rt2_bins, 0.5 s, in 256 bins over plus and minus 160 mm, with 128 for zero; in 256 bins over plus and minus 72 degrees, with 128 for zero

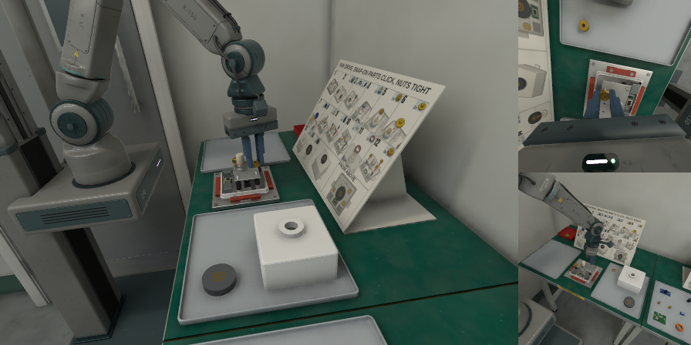R 478 -149 91, 1 -1 -100, -96 -28 -1, 16. Base. Camera 447 -750 376, 6 88 -47, 99 -11 -9

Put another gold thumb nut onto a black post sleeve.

0 128 128 123 128 128 145 254 128 128 128
